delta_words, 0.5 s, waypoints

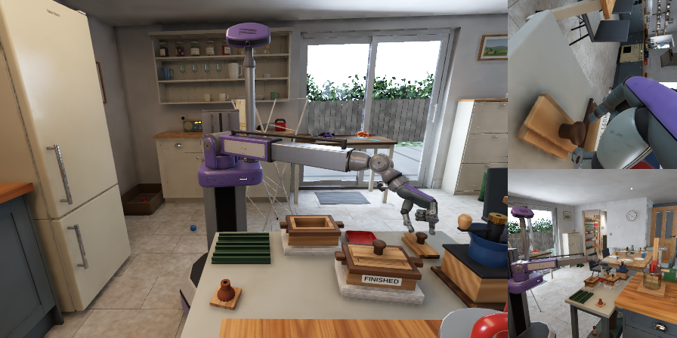R 498 393 664, -18 78 -59, 95 0 -30, 20, tips 15 20 122, 15 74 123, 6 37 87, -9 31 79, -18 32 70. Base. Camera 458, -1 28 96, 100 2 0

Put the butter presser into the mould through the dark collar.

R left 1 down 30 near 2 tipaway 0 close 14t499509500i500489499m500500500r500500499l500500501 B500500500
